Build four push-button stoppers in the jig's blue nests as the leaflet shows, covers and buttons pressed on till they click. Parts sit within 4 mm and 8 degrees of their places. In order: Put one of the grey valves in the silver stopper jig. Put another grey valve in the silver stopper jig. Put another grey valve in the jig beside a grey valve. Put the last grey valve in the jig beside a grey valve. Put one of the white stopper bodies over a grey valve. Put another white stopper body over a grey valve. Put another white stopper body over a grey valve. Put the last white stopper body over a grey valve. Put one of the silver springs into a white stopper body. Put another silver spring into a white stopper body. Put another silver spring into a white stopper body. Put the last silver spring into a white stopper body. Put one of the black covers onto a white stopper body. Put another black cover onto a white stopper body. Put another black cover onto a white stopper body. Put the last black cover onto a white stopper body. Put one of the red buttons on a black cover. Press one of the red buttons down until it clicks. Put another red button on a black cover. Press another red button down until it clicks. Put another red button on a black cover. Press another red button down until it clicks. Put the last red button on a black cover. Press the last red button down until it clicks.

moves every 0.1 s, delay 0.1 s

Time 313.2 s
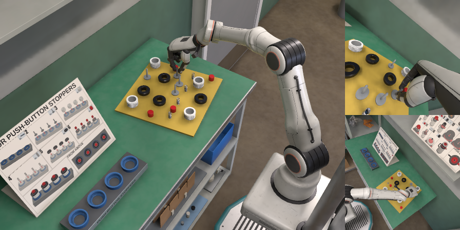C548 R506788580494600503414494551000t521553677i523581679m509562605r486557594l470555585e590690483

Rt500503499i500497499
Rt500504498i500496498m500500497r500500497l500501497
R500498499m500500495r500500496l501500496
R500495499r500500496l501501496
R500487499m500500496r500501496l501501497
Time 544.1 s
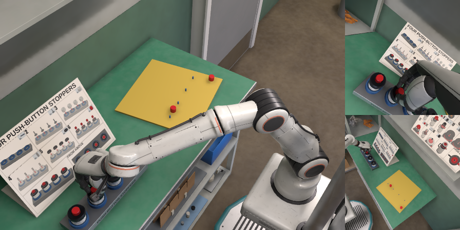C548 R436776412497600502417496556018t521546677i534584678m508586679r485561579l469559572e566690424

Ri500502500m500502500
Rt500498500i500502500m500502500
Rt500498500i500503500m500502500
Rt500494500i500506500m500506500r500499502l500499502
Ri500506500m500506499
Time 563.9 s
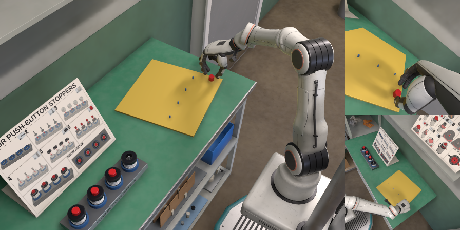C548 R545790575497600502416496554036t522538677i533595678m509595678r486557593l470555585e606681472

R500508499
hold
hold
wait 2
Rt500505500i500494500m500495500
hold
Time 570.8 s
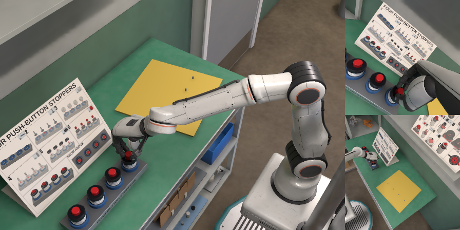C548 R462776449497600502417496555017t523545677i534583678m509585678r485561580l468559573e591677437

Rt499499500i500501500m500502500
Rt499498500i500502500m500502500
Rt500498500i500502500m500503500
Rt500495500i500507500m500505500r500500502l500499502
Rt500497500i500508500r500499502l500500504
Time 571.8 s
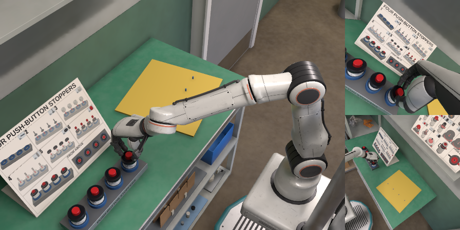C548 R462776449497600502417496555031t521540677i534592679m509592678r486558587l469557579e591677438

R494485507r500500503
R489489512r500500503l501500502
R489498513r500500503l500500502
R492505510r500500503
R496507505
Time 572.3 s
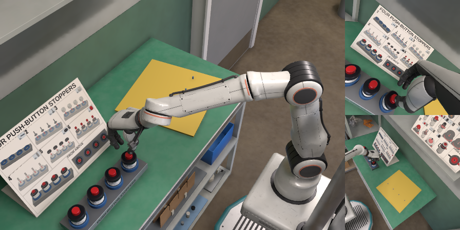C548 R458771453498600502417497555030t522540677i534592679m509592678r486558592l470555584e589678438

R499505502
R501505501
R502507500
R502507500t499500500
Ri500500499
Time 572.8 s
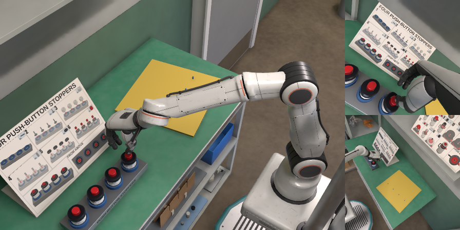C548 R456773454497600502417497555030t522541677i534592679m509592678r486558594l469555585e587679439

hold
Rt500499500
R502505502t500496500i500503500m500503500
R502499502t501489500i500508500m500508500
R502490501t501482500i500513500m500513500
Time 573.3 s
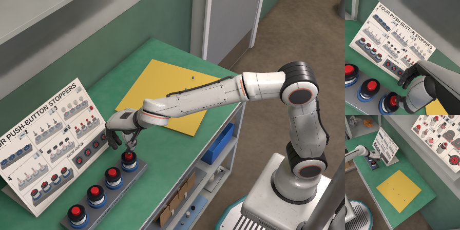C548 R456773454498600502417497555032t521540676i534594678m509594678r486558594l469555585e587679439

R504475498t500476500i500516500m500516500
R508463495t500487500i500512500m500512500
R516460491t500496500
R522462487t500502500
R525468483t500502500
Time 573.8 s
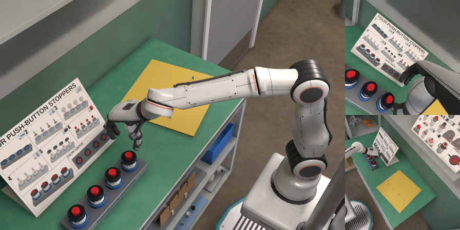C548 R461758452497600502417496556072t521519676i534612678m509612678r486558594l469555585e594677438

R525475483
R521482487
R514488492
R507495496
hold
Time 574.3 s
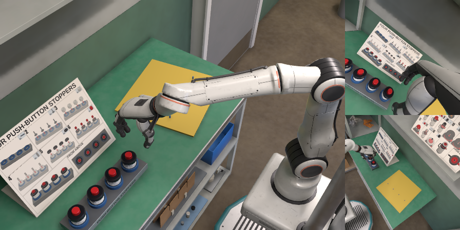C548 R471748445496600503417495556070t521520676i534612678m509612678r486558594l469555585e606674438

hold
hold
hold
hold
hold
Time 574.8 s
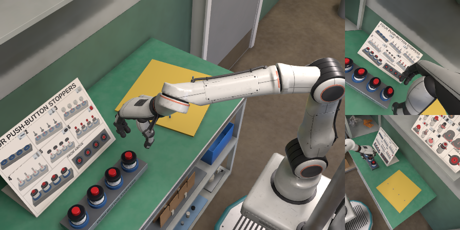C548 R471748445497600502417496555070t521520676i534612678m509612678r486558594l469555585e606674438

hold
hold
hold
hold
hold
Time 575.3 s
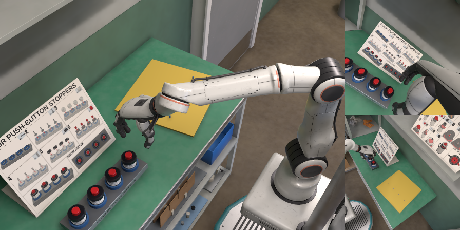C548 R471748445497600502417496555070t521520676i534612678m509612678r486558594l469555585e606674438

done
